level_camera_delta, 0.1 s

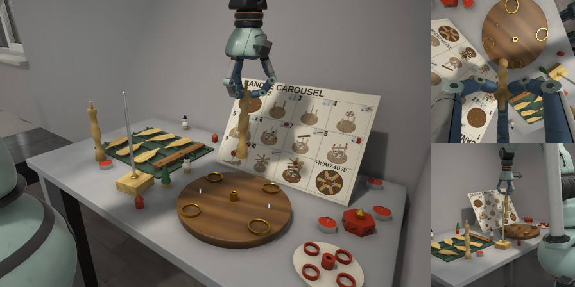R 68 154 617, 0 100 1, -97 0 24, 20, tips 0 -20 131, 15 8 131, -15 8 131. Base. Camera 399, 0 40 92, 100 -1 0

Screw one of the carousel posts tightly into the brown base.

R525497446499496499485t500507496i490494493m510494494 B500500500
